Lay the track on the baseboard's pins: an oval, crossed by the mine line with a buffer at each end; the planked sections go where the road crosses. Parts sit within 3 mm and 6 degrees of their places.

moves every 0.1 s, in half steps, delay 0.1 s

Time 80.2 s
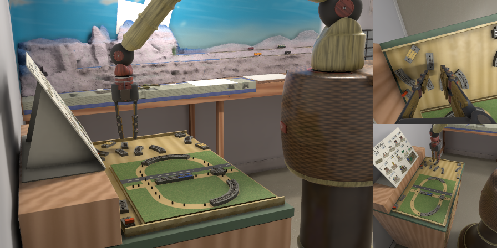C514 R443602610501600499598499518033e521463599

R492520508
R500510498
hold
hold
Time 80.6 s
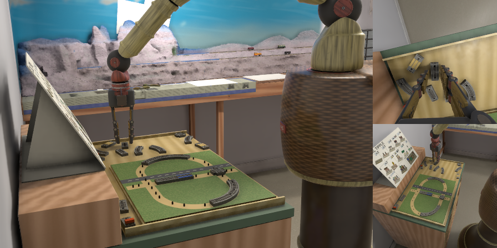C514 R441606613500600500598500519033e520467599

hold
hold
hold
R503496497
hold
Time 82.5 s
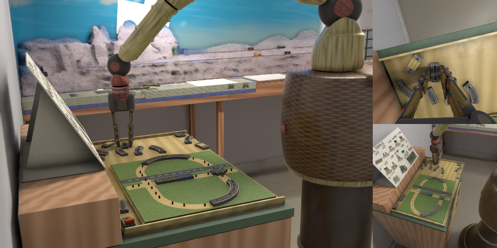C514 R441609612500600500598500519024e519469599

hold
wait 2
R502498500500500500490
hold
hold
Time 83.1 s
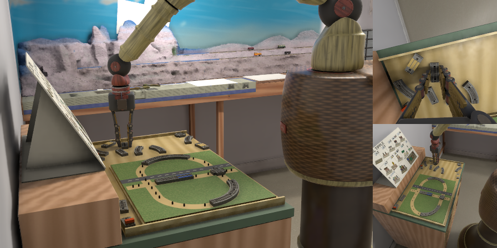C514 R441609612500600500598500519023e519469599

R502498498
hold
R502492498
R502482498
R508464492500504500500
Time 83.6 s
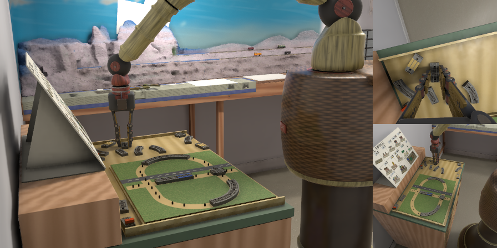C514 R441608612500600500598500519023e519468599

R522448476500514500500
R539446455500524500500
R556458433500534500500
R569478419500538498500
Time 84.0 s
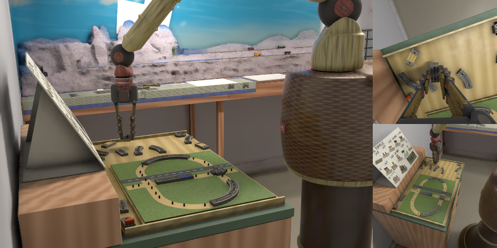C514 R448599604500600500600500502023e524456594

R572490414500540498500
R570498413500540498500
R570498415498540500500
R570498415498540500500
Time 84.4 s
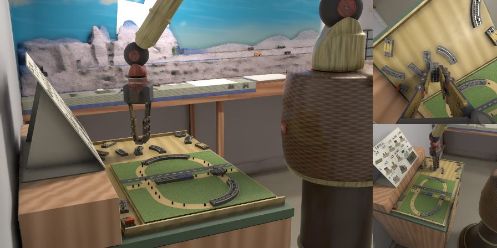C514 R461599588500600501597500477023e528449587

R572496418498540500500
R572496416498540500500
R572496416498540500500
R572498418498540498500
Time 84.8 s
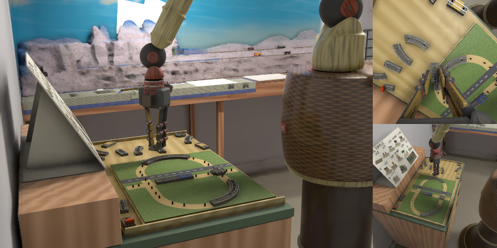C514 R477598568499600500585501447023e536440573

R572498418498540498500
R570498417498540500500
R572496418498540500500
R572496418498540500500
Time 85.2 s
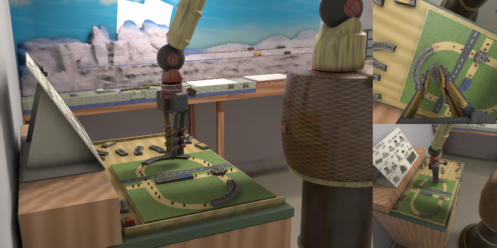C514 R492598550499600500566501425023e542436562

R572498418498540498500
R566502423498538498500
R560508431498534500500
R546512449498526500500
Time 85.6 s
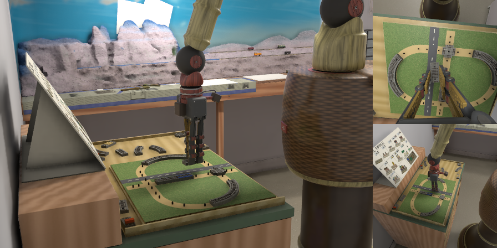C514 R506599533500600501543501410023e548435551

R527516471498516500500
R511514488
R502506498498502500500
hold
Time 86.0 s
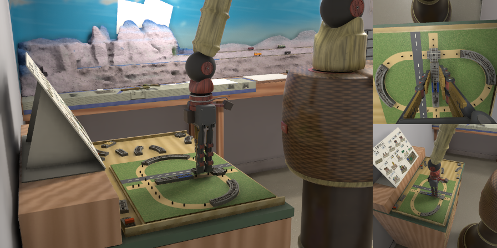C514 R509603529500600500536500407023e548437548

hold
R504496501
hold
hold
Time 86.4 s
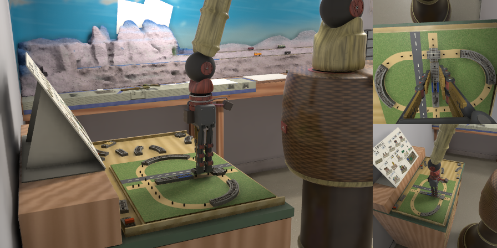C514 R509602529500600500536500407023e548437548

R501498504
hold
hold
hold
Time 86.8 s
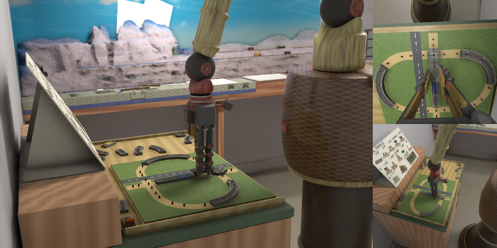C514 R509603529500600500536500407023e548437548

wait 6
R502498502
R502500502
R502504502
R502506502
R502508502
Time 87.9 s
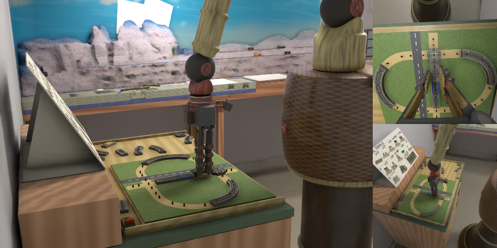C514 R509604529500600500536500407023e548438547

R503508503
R502496502
hold
hold
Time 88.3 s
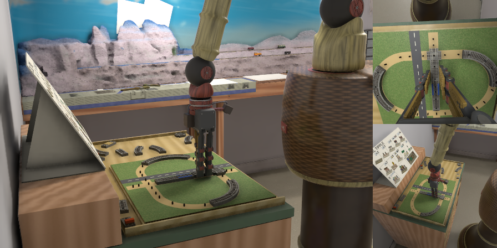C514 R509605529500600500536500407023e547438547

hold
hold
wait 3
R503498503
R503502503
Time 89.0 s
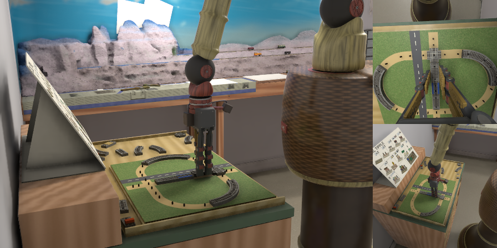C514 R509605529500600500536500407023e547438547

R503506503
R502506502
hold
hold
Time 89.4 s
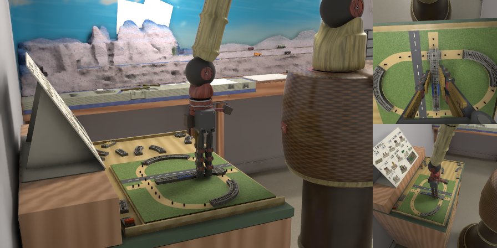C514 R509606530500600500536500407023e547440547

hold
R502498500500500502510
R502498500500500502507
R502498502500500500500
R502498502
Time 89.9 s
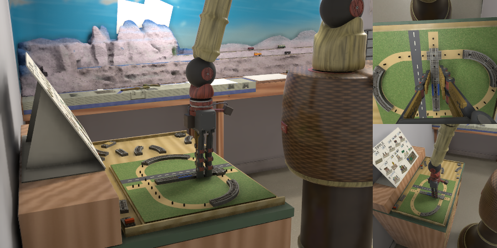C514 R509606529499600500536500407023e547440547

hold
hold
hold
hold
hold
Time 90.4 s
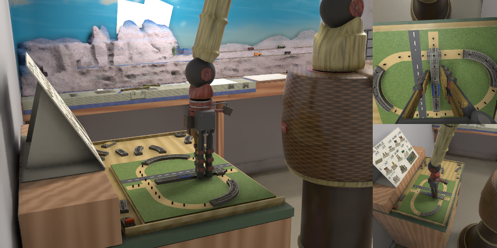C514 R509606529500600500536500407030e547440547

R502486502
R499474504500502500500
R480464518500508500500
R457462536500516500500
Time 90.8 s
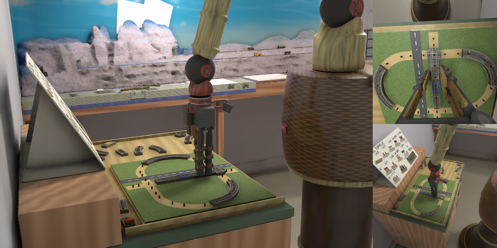C514 R508602531500600500534500406030e548437549

R433472553500524500500
R416484563500528500500
R411494568500530500500
R409494568500532500500
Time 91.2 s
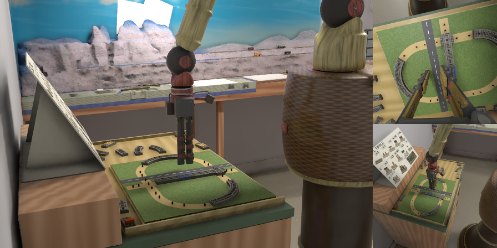C514 R491599542500600499516499401030e542438558

R413496567502532500500
R411496566502530502500
R411496568502530502500
R411496568502530502500
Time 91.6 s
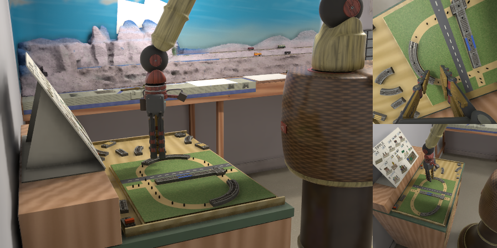C514 R472599556500600500493500400030e533444567

R411496568502530502500
R411496566500530500500
R411496566500532500500
R411496568502532502500
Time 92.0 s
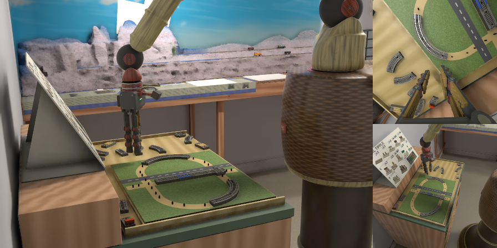C514 R455599568501600500474500404030e527450573

R413496569502530502500
R411496566500530502500
R411500566500530502500
R414504565502530502500
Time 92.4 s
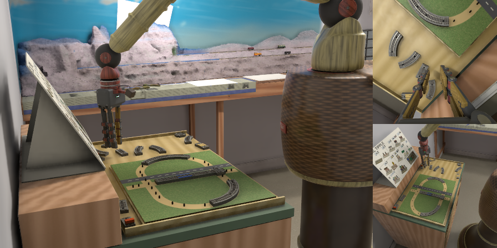C514 R434599584501600500450500413030e518466583

R426516557502526502500
R445528545502522502500
R470530526500514502500
R488522510
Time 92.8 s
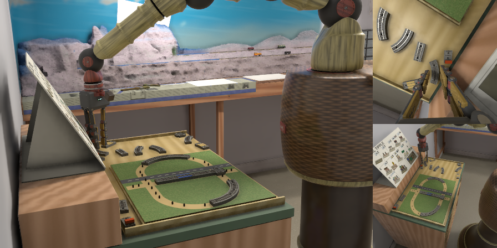C514 R421605594501600500437501422030e513482588

R500510500
R505502497502500502500
hold
hold
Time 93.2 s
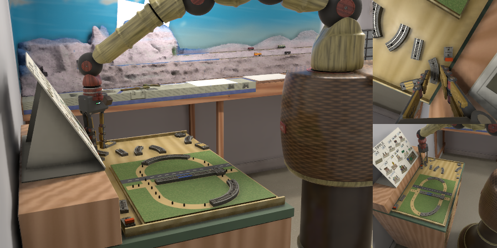C514 R420606594501600500436500423030e512484588

hold
R502500500
R504504501
R504508501
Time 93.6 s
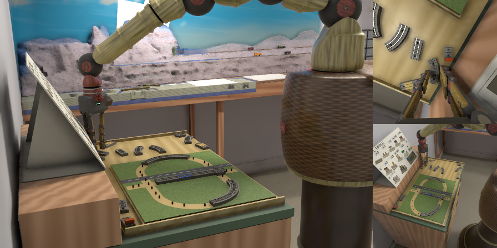C514 R420607594500600500437500423030e512485588

R504508501
R504506501500500500486
R502502500
R502500498
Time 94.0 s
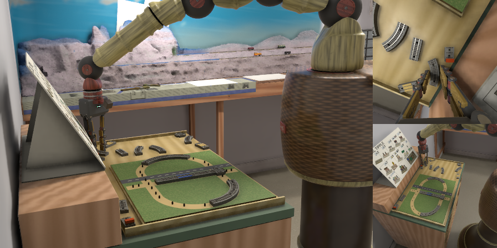C514 R420609594501600500437501423030e512487588

hold
hold
R504496501
hold
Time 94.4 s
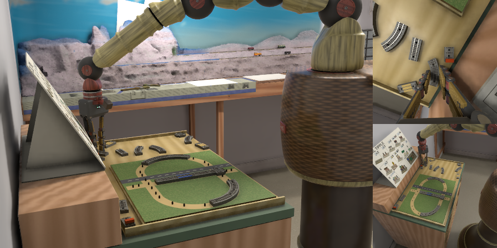C514 R420610594501600500437501423024e512487588

hold
R504486501500500500490
R507472497
R515454487500498502500
R529446470500494500500
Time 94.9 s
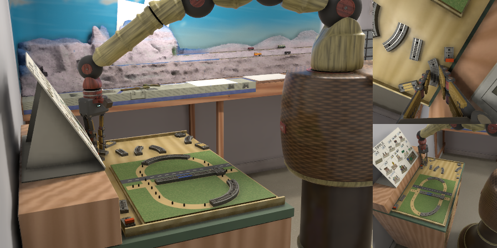C514 R421607593500600500437500423024e513481588

R545452444500490500500
R558468423500486498500
R567486412500486498500
R565494410500486498500
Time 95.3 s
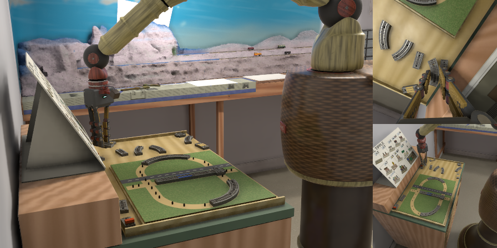C514 R430599581500600500443500418023e518466580

R567498412498486500500
R567496412498484500500
R569496413498484500500
R567496412500486498500
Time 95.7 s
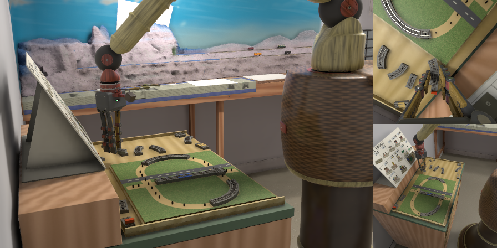C514 R444599562499600500452500412023e523457569

R567496412500486498500
R565496412498484498500
R567496412498484500500
R566498414498486500500
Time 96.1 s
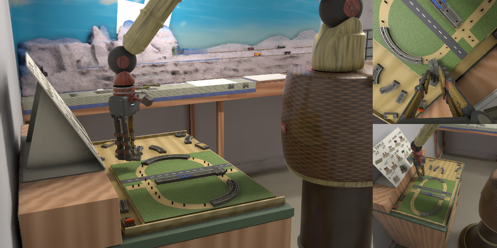C514 R457599543500600501462501407023e529451558

R566496414498486500500
R567496412498486498500
R567496412500486500500
R565496412500486500500
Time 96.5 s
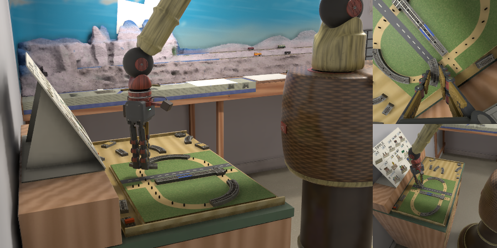C514 R469599527500600501471501404023e534449550

R566496414498484500500
R566496414498484498500
R566496414498486498500
R565496412498486500500
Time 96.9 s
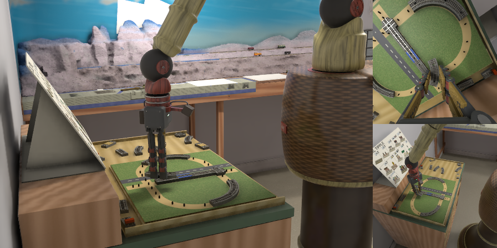C514 R483599508500600501481501402023e541446539

R565498412498486500500
R566498414498486500500
R558504425498486500500
R548508439498488500500
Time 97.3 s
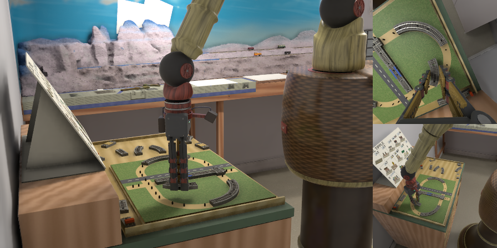C514 R498599487500600501493501400023e550446525

R531514464
R514514485498498500500
R504510499
hold
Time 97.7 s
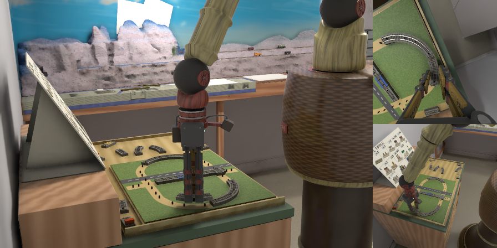C514 R503602480500600501497501400023e551448522

hold
hold
hold
R502498500
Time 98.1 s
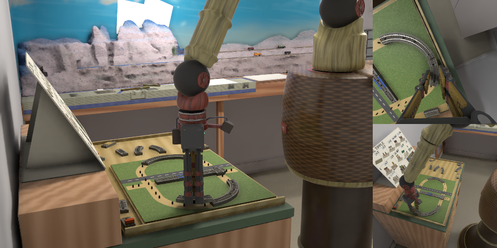C514 R503603480500600500497500400023e551449522

R502502502
R502506502
R502508502
R503508503
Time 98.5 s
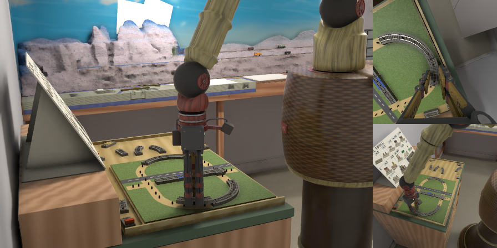C514 R503604480500600500497500400023e551450521

R503508503
R503496503
hold
hold
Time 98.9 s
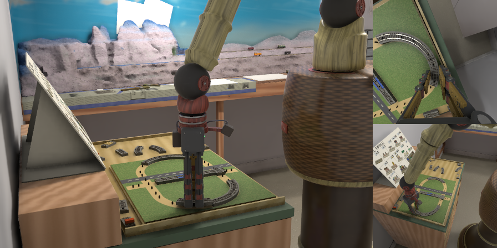C514 R503605480500600500497500400023e551450521

hold
hold
hold
R502492502
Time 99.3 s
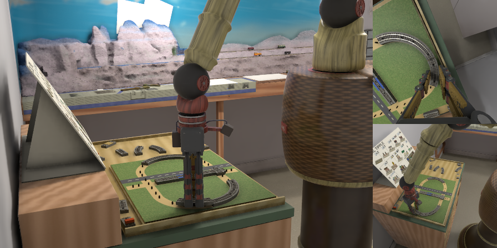C514 R503605480500600500497500400023e551450521

R502486502
R502486502
R502490502
R502492502
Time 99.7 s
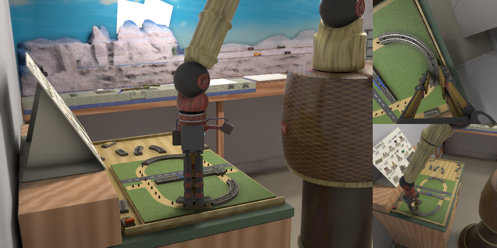C514 R503603480500600500497500400023e551449522

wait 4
R502496502
hold
R501496504
hold
